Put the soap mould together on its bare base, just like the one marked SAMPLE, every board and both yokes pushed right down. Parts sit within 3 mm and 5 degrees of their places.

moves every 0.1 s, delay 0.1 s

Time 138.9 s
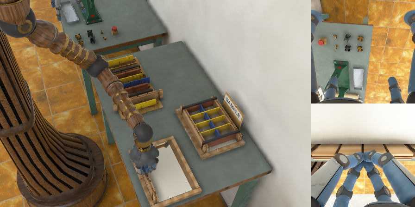C549 R488849453500600500460500409001t500491681i511501681m500512680r490501680e434767540 L367801711508600502464504407195t500610679i610500679m500390679r390500679e267746670

R499508498t500506495i490499494m500491494r510499494
R499500498t500498498i499499497m500500497r501499497
R499488499t500492497i512500498m500512499r485500500
R500472499t500483500i518500499m500519500r478500501
R499464506500499499500m500516501r483500500
R496467520500495499500t500488501
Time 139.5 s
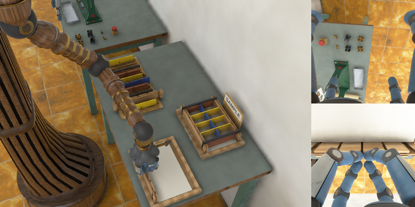C549 R489844453500600500460500409017t500482678i519500678m500519678r480500680e434767541 L368801711507600502464504407195t500610679i610500679m500390679r390500679e267746670

R495475533499492498500r498500499e487491532
R495485541498489495500m500501500e488479547
R494492545498487493500e480478550
R494496545497486491500e474479549
R493499542497485489500e466482545
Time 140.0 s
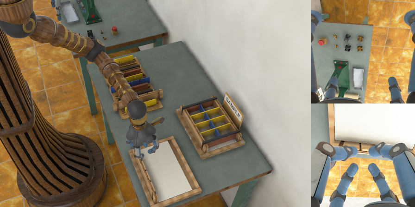C549 R487832471509600497475500403039t500470679i529500679m500529679r471500679e427759562 L367801711507600502465504407195t500610679i610500679m500390679r390500679e267746670

R492500541497484487500
R492500540497484487500
R493500541498483488500
R494500546498480492500
R494500549497478495500
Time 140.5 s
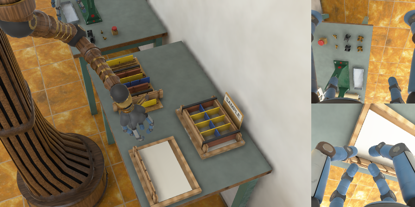C549 R484831496534594497506495400039t500470679i529500679m500529679r471500679e401754581 L367801711507600502464504407195t500610679i610500679m500390679r390500679e267746670

R494501551497478498500
R494501551497478500500e459499504
R494500551498477500500
R494499550497477502500
R494499549496479507500
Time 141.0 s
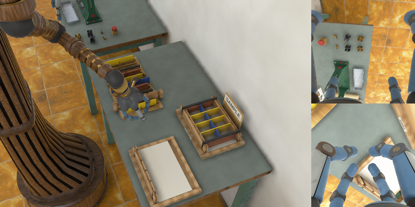C549 R482831525537593507547488412039t500470679i529500679m500529679r471500679e377753585 L367801711507600502464504407195t500610679i610500679m500390679r390500679e267746670

R495501549495480511500
R497502549493481514500
R497503549492482515500
R496506549493482514500
R495511548494484511500
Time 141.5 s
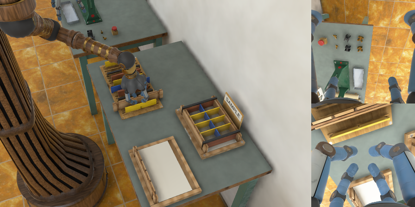C549 R479832553514599506578493438039t500470679i529500679m500529679r471500679e374751587 L367801711507600502464504407195t500610679i610500679m500390679r390500679e267746670

R495518541496487507500
R496521530498490504500
R497519516500493502500
R499514505501496500500
R500507499
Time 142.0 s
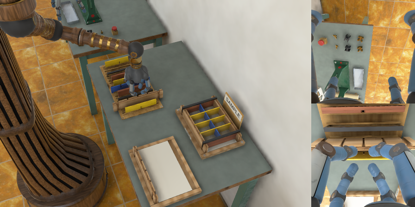C549 R477842573500600499591500459039t500470679i529500679m500529679r471500679e376751587 L367801711507600502464504407195t500610679i610500679m500390679r390500679e267746670

hold
hold
R499506500
R499513500
R500518498
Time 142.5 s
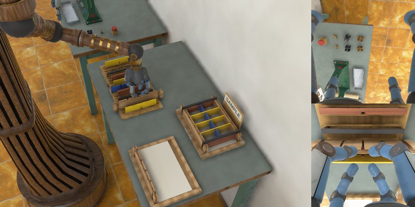C549 R477845574500600500592500460039t500470679i529500679m500529679r471500679e376753586 L367801711507600502464504407195t500610679i610500679m500390679r390500679e267746670

R500521498
R499520498
R499517499t500503500i497500500m500496500r503500500
R499513499t500505500i494500500m500494500r506500500
R499508499t500505500
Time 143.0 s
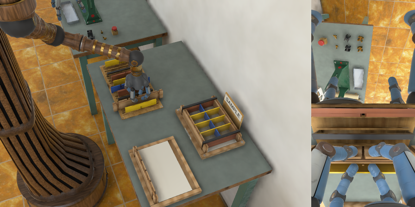C549 R477856574500600500591500460038t500471679i529500679m500529679r471500679e378756582 L367801711507600502464504407195t500610679i610500679m500390679r390500679e267746670

R499503499t500505500i494500499m500494499r506500499
Rt500505500i499500499m500499499r501500499
Rt500504498i493500497m500492497r507499497
Rt500507495i487500493m501486493r514499493
Rt500509494i485501492m501482491r517499491
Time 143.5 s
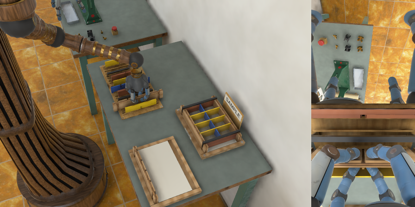C549 R477858574500600500591500460027t500477679i523499678m499524679r476501679e378757582 L367801711507600502464504407195t500610679i610500679m500390679r390500679e267746670

Rt500507496i489502495m502488494r512498494
R500498499i491504496m503490495
R500493499m504491495r509495496
R499487498
R499480499
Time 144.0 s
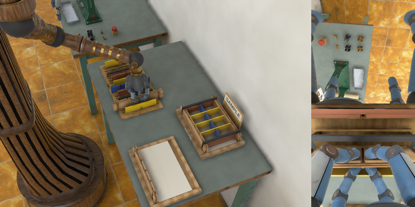C549 R477856574500600500592500460024t500477678i521498678m498521678r479502678e378757582 L367801711507600502464504407195t500610679i610500679m500390679r390500679e267746670

R500475499i491505495m505491495r509494495
R499483499t500508496i489505495m506489495r511494495
Rt500510495i487505493m506487493r512493493
R500499498t500511494i486506492m506485492r514493492
hold
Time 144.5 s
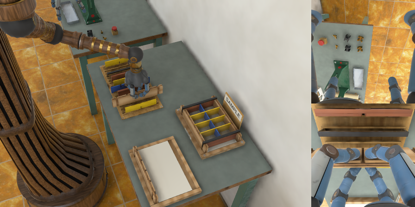C549 R477849574500600500592500460024t500477678i521498678m498521678r479502677e376754584 L367801711507600502464504407195t500610679i610500679m500390679r390500679e267746670

R500497499r513492493
R500489499m507486492
R501478496
R506466486500497500500i486507493r513491493
R513459475500494501500
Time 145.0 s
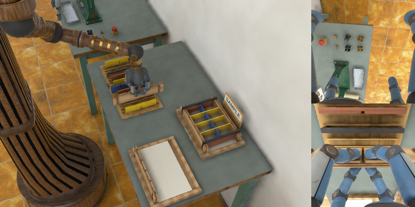C549 R478842572500600500592500460023t500477678i521498677m498521678r479502677e376753585 L367801711507600502464504407195t500610679i610500679m500390679r390500679e267746670

R520467463500489501500
R525481454500485500500i486508493m508486493r513490493
R527492449500483500500e533518480
R527497450501481501500e535518477
R527499451501480500500e534519473
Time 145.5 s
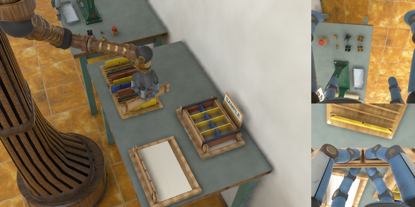C549 R490830550500600500599500486024t500477678i521498678m498521678r479502677e388758580 L368801711507600502464504407195t500610679i610500679m500390679r390500679e267746670

R526500452500479499500e531518470
R525500453500478500500i486509492m509486492r513489493e531517469
R525499453501478500500e531514469
R525499454501477499500e530512469
R525499454500477499500e529509469
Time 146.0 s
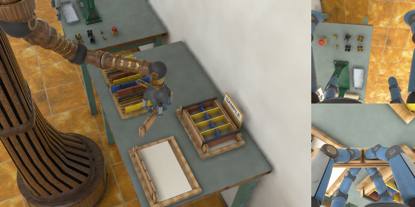C549 R505830524499600501596501528024t500477678i521498678m498521678r479502677e407768562 L367801711508600502465504407195t500610679i610500679m500390679r390500679e267746670

R525500454500478499500e530505470
R525500454501478499500t499511494i486510492m510486492e531502472
R525500454501478499500e532500473
R526501453500478499500e532497472
R526504453500479498500e532494472
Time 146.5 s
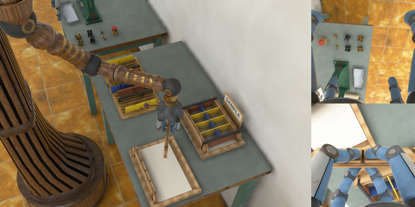C549 R518831498497600501575501566024t500477678i521499678m498521678r479502677e425770545 L367801711508600502464504407195t500610679i610500679m500390679r390500679e267746670

R526509453500481498500t499511494m511486492e531493471
R526517455500482498500e529493470
R523525459500483498500e526493470
R517532470500487498500
R511533482500491498500
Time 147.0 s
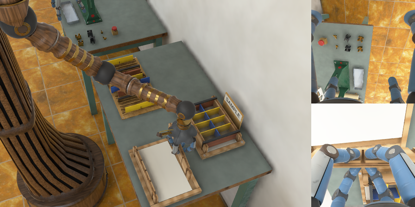C549 R531841474497600501547501588024t500478678i521498678m498521678r479502677e443766528 L367801711508600502464504407195t500610679i610500679m500390679r390500679e267746670

R505526492499495498500
R501517499
R500508501
R500501501
hold
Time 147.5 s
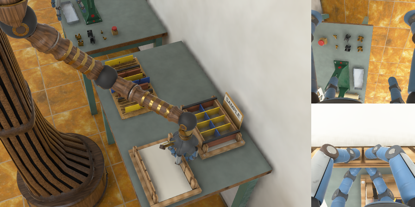C549 R533852470498600500541501591024t500478678i521499678m498521678r479502677e445766521 L367801711507600502464504407195t500610679i610500679m500390679r390500679e267746670

hold
hold
hold
R500500498501500500500
R500502498
R499504499501499499500
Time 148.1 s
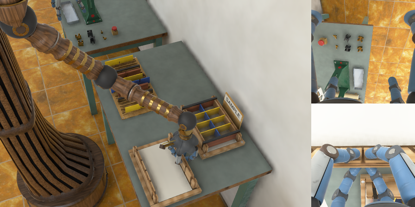C549 R533852471498600501541500591024t500478678i521499678m498521678r479502677e445766521 L367801711507600502464504407195t500610679i610500679m500390679r390500679e267746670

R499505499
R499506499
R500505499
R499505499
R499505499
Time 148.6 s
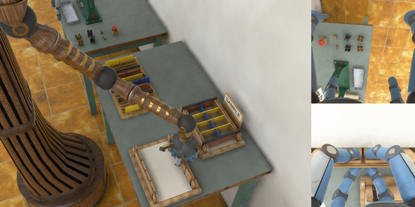C549 R534855471499600501540499591024t500478678i521499678m498521678r479502677e445766520 L367801711507600502464504407195t500610679i610500679m500390679r390500679e267746670

hold
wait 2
R499502499t499509495i489508494m508489494r510492495
R499500499t500503498i496503498m503496498r503497498
Rt500499500i501500500m500501500r499500500
Rt500499500i501500500m500501500r499500500
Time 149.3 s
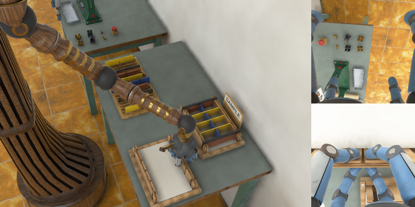C549 R534856471499600501541499591025t500477678i521498678m497521678r478503677e445766519 L367801711507600502464504407195t500610679i610500679m500390679r390500679e267746670

Rt500498500i502501500m501502500r498499500
Rt500498500i503501500m501502500r498499500
Rt500495500i507501500m502507500r494498500
Rt500493501i508502501m502509501r492498501
Rt500495501m502507501r493498501
Rt500498501i503501501r496499501
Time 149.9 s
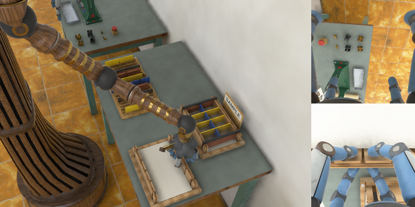C549 R534856471499600501540499591040t500470678i529499678m499529678r472501678e445766519 L367801711507600502464504407195t500610679i610500679m500390679r390500679e267746670

hold
R499497499
R500489499
R500480499e503496507
R499470499
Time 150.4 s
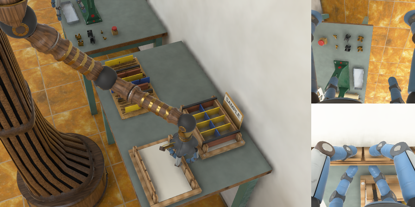C549 R534853470499600501540499591042t500469679i531500679m500531679r469500679e444766520 L367801711507600502464504407195t500610679i610500679m500390679r390500679e267746670

R497465504
R490468516500497500500
R482475530500494499500t500504500i496500500m500496500r503500500
R476484538499492498500t500505500i495500500m500495500r504500500e464517521
R474491542499491496500t500505500m500495500r505500500e457519518
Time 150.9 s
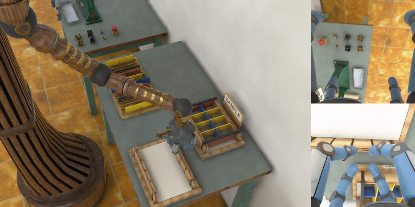C549 R529837480502600500535499594039t500471679i529500679m500530679r470500679e438769528 L367801711507600502464504407195t500610679i610500679m500390679r390500679e267746670

R476496540500491495500t500504500i496500500m500496500r505500500
R478499535501491494500t500504498i495500498m500495498r505500498
R480501531501491493500t500501500i499500500m500498500r501500500
R483501526500492493500r501500500e459517487
R485501522501493494500i501500501e465514484
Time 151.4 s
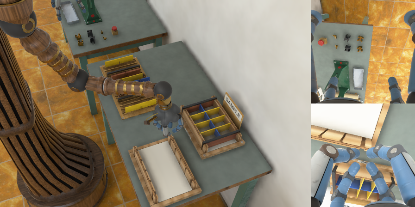C549 R517835501515599499518498598028t500476678i524500678m500524678r476500678e411781530 L367801711507600502464504407195t500610679i610500679m500390679r390500679e267746670

R486501521501493494500
R487501519501493494500
R487501519501494494500
R488500518501494494500
R489500517501493495500
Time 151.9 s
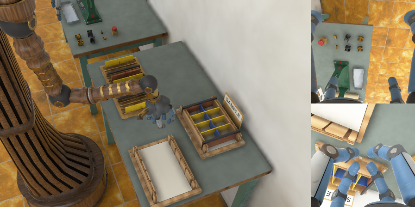C549 R511835513527596501506498600029t500476679i525500679m500524679r476500678e392788513 L367801711507600502464504407195t500610679i610500679m500390679r390500679e267746670

R489501516502493495500e489499447
R488501517502493495500e489497456
R485502519502493496500
R480501531501489495500
R474501542500485495500e491496473
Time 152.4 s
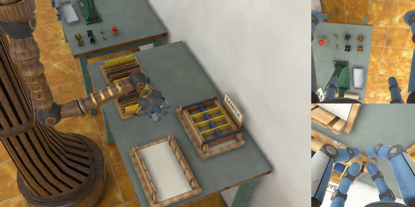C549 R505835525536593505492497600029t500476679i525500679m500524679r476500678e384788486 L367801711507600502464504407195t500610679i610500679m500390679r390500679e267746670

R470500548500483497500
R470500550500482499500
R471501550499481500500
R472500549499481500500
R472500549499482501500
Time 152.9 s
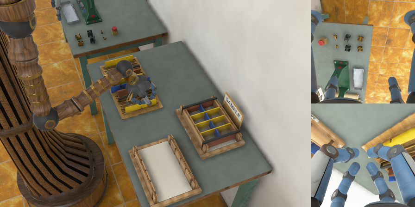C549 R490835553537592516459501591029t500476679i525500679m500524679r476500678e383787479 L367801711507600502464504407195t500610679i610500679m500390679r390500679e267746670

R471500549498482502500
R472499549496482504500
R473499549494483507500
R473499549492484510500
R473499550490485511500
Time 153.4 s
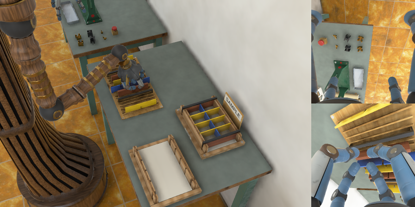C549 R475835582523596518431502572029t500476679i525500679m500524679r476500678e385789494 L367801711507600502464504407195t500610679i610500679m500390679r390500679e267746670

R473499550489486510500
R473500550490486509500e497490572
R472503550491487507500
R471507550492488505500
R476512542495490503500
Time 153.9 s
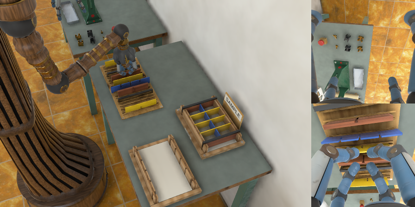C549 R459837610503600504414500551029t500476679i525500679m500524679r476500678e385786531 L367801711507600502464504407195t500610679i610500679m500390679r390500679e267746670

R480516533498492502500
R487517520500495500500
R494515508500497500500
R498509501501499500500
hold
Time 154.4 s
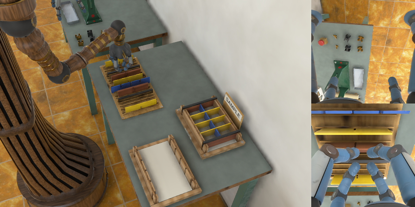C549 R452845624499600499409500540029t500476679i525500679m500524679r476500678e385781544 L367801711507600502464504407195t500610679i610500679m500390679r390500679e267746670

hold
hold
R500506499
R500513499
R499517499
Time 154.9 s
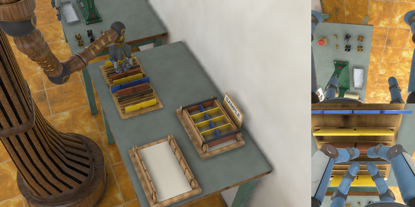C549 R452848624500600500409500541029t500476679i525500679m500524679r476500678e385782543 L367801711507600502464504407195t500610679i610500679m500390679r390500679e267746670

R499519499
R500519499e498499503
R500517499t500503500i497500500m500497500r502500500
R499512499t500505500i495500500m500495500r504500500
R499507498t500505500m500494500
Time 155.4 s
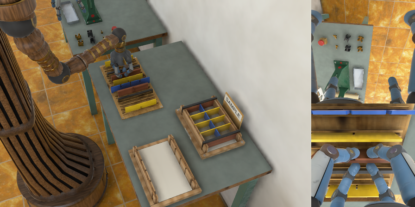C549 R452858624499600500409500541027t500477679i524500679m500523679r477500679e385781544 L367801711507600502464504407195t500610679i610500679m500390679r390500679e267746670

R499503498t500506500i495500500m500494500r504500501
Rt500500499i495500500m500499500r502500501
Rt500503498i496501498m501495497r504499498
Rt500508495i490501494m502488493r511499493
Rt500512493i485501490m502482489r517499489
Rt500512493i484501490m502482490
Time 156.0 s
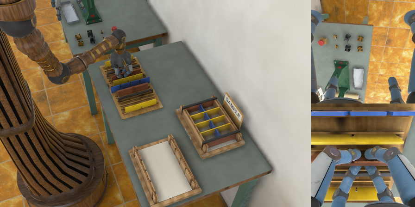C549 R452860624500600500409500541018t500481679i518499679m499519679r481501679e386782543 L367801711507600502464504407195t500610679i610500679m500390679r390500679e267746670

R500497499t500511494i486503492m503484491r514497492
R499488499i489505494m505486492r512494493
R499475499
R501458496i490506494r512493493
R504446489500501500500
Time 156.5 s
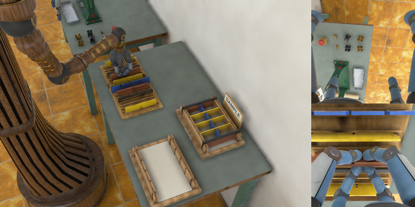C549 R452854624500600500409500541013t500483677i515497676m497516677r484503676e385782543 L367801711507600502464504407195t500610679i610500679m500390679r390500679e267746670

R510451474500507500500e499501495
R516463459499514500500i489507494m506486492r512492493e500504489
R520479449499518501500e503507481
R523491445500520501500i489508494m507486492r513491493e505507476
R523497444499522501500e504506475
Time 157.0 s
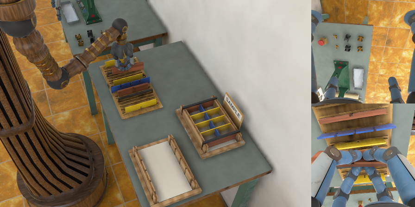C549 R458832608501600501418500557014t500483678i515497676m497516677r484503676e385784535 L367801711508600502464504407195t500610679i610500679m500390679r390500679e267746670

R522499445499523501500i489509494r512490493e504505476
R521500446499524500500e504505477
R521500448500525500500
R521499449500525500500t499511494i489510494m508486492r512489492
R520499450499525500500
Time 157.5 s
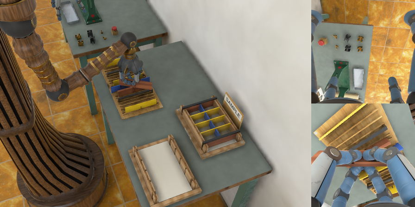C549 R470832578500600501451499587014t500483678i515497676m497516677r484503677e387788520 L367801711507600502464504407195t500610679i610500679m500390679r390500679e267746670

R519500451499526500500
R519500451500526500500
R519500451500526500500
R519499452499527500500t499511494i489511494m509486492r512488493
R519499453499527500500
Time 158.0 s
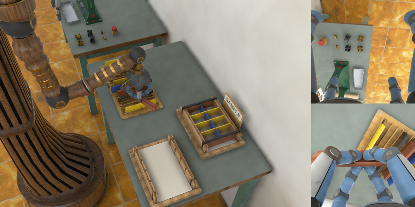C549 R481832551500600501499499600014t500483678i515497677m497516677r484503676e389789511 L367801711507600502464504407195t500610679i610500679m500390679r390500679e267746670

R519499454500527499500
R519499453500527499500e504499509
R518500453499527500500
R517500454499527500500
R519499453499527499500t499511494i489512493m510486492
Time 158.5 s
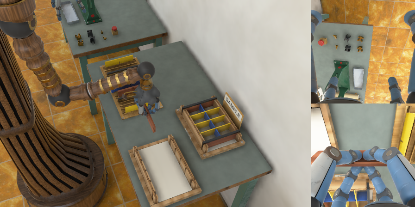C549 R491832525500600501550500586014t500483678i515498677m497516677r484503676e392788515 L367801711508600502464504407195t500610679i610500679m500390679r390500679e267746670

R519499452499527499500e520493525
R519500452499527499500e526490527
R519500452499526499500
R520499452499526500500t499511494m511486492
R520499450498526500500t499511494
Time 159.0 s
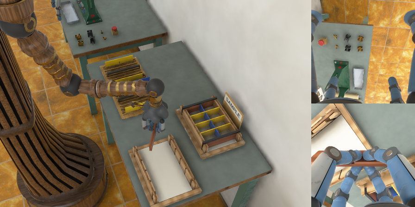C549 R502832499500600501587500550014t500483678i515498677m497516677r484503676e405784527 L367801711508600502464504407195t500610679i610500679m500390679r390500679e267746670

R521499450498525499500t499511494m512486492
R521499449498525499500t499511494e543482503
R521499448498525499500t499511494e545479499
R522500447499523499500t499511494e545479491
R522501446499522499500t499511494e544478483
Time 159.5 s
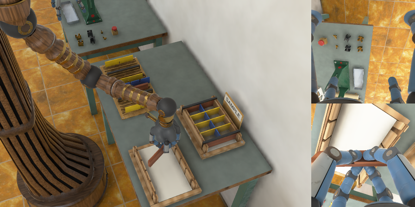C549 R513832471499600501600501502014t500483678i516498677m498516677r484503676e429773530 L367801711508600502464504407195t500610679i610500679m500390679r390500679e267746670

R522502445498521499500t498511494e542478477
R523504445498519499500t498511494e539477472
R520510451498515499500t498511494e533480470
R516514460498511499500t498511494
R510515476498506499500t498511494
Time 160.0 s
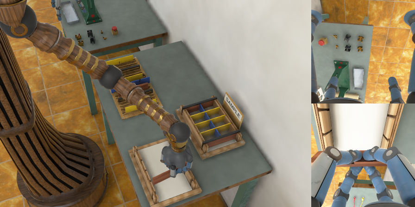C549 R524835442499600501594502465014t500483678i516498677m498516677r484503676e452761515 L367801711508600502464504407195t500610679i610500679m500390679r390500679e267746670

R504512490t498511494
R501507498499500498500t498511494
Rt498511494
R499499500t498511494
Rt498511494
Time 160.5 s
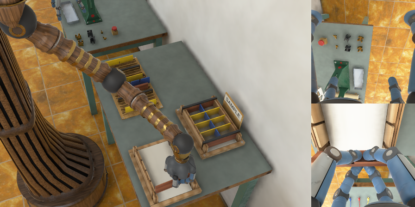C549 R527841435500600501591500459014t500483678i516498677m498516677r484503676e455759509 L367801711507600502464504407195t500610679i610500679m500390679r390500679e267746670

Rt498512494
Rt498512494
R500500500t498512493
Rt498512493
Rt498512493
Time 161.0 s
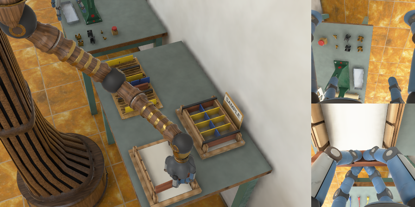C549 R527841435500600500591500459014t500483678i516498677m498516677r484503676e455759509 L368801711507600502464504407195t500610679i610500679m500390679r390500679e267746670

Rt498511493
Rt498511493
Rt498512493
R499500499500501501500t498512493
R499501499t498512493
R499502499500502501500t498512493
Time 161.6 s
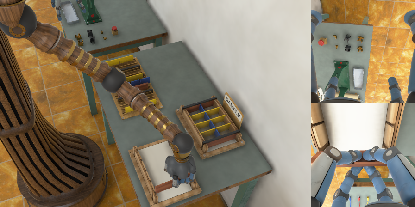C549 R527841435500600500591500459014t500483677i516498677m498516677r484503676e455759509 L367801711507600502464504407195t500610679i610500679m500390679r390500679e267746670

R498503499500502501500t498512493
R498503500500502501500t498512493
R498504500t498512493
R499504499t498512493
R499504499t498512493
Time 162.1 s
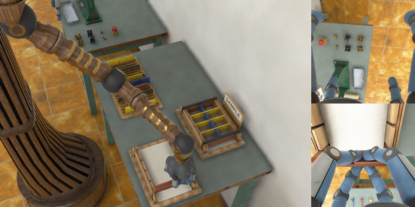C549 R527843435498600500590502456014t500483677i516498677m498516677r484503676e455759508 L367801711507600502464504407195t500610679i610500679m500390679r390500679e267746670

R499504499t498512493
R499504499t498512493
R499503500t498512493
Rt498512493
Rt498512493
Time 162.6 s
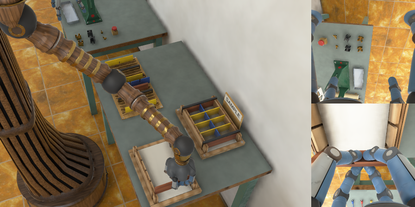C549 R527846435498600500590502456014t500483677i516498677m498516677r484503676e455759507 L367801711507600502464504407195t500610679i610500679m500390679r390500679e267746670

R499499499t498512493
Rt498512493
R499501499501500499500t498512493
R499505499t498512493
R499510499501500499500t498512493
